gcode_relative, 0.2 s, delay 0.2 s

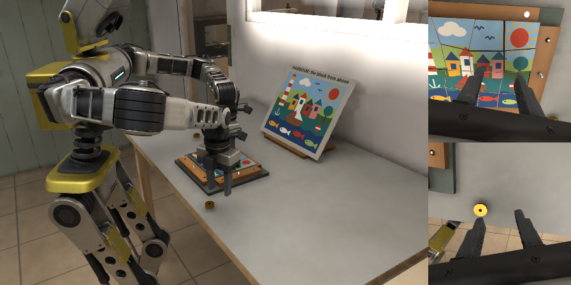R 401 -158 81, 0 0 -100, 83 -57 0, 45. L 417 74 74, 1 0 -100, 39 -92 0, 47. Base. Camera 468 -977 601, -8 90 -42, 100 7 -5

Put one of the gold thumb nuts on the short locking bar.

T1 G91 G1 X-11.9 Y8.9 Z-2.2 A0.0 B-0.1 C14.3 S45.4
T2 G91 G1 X-27.0 Y54.2 Z0.3 A-0.4 B0.1 C-8.6 S46.5
